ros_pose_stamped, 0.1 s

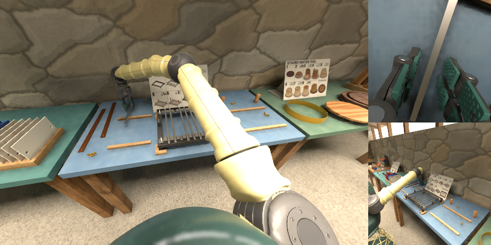R 971 -92 28, -6 2 -100, 35 94 0, 34. Base. Head -31 41. Camera 123 -44 521, 65 -39 -65, -52 -86 0
pose: {position: {x: 0.9705, y: -0.0917, z: 0.0277}, orientation: {x: -0.178, y: -0.984, z: -0.007, w: 0.032}}
gripper: {position: 0.0340}
base: {forward: 0.0000, left: 0.0000, turn_left: 0.000}
head: {pan: -0.543, tilt: 0.708}

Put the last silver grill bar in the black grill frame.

pose: {position: {x: 0.9708, y: -0.0919, z: 0.0271}, orientation: {x: -0.177, y: -0.984, z: -0.007, w: 0.032}}
gripper: {position: 0.0000}
base: {forward: -0.0001, left: 0.0000, turn_left: 0.000}
